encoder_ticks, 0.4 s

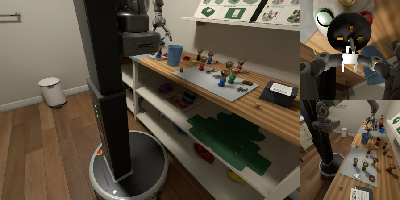R joints -40 53 9 69 -42 87 70, 529 413 1012, -5 -28 -96, 76 -64 14, 28, tips 0 -27 158, 30 95 176, 0 24 160, -30 94 176. Torso joints 864. Base. Camera -251 -608 1226, 47 69 -55, 84 -55 3
1591,2654,2152,2832,1568,3035,2840,28,0,-27,158,30,95,176,0,24,160,-30,94,176,864,0,0,2048

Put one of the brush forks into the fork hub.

1580,2665,2145,2825,1559,3036,2848,13,0,-22,156,30,95,176,0,17,157,-30,94,176,864,0,0,2048
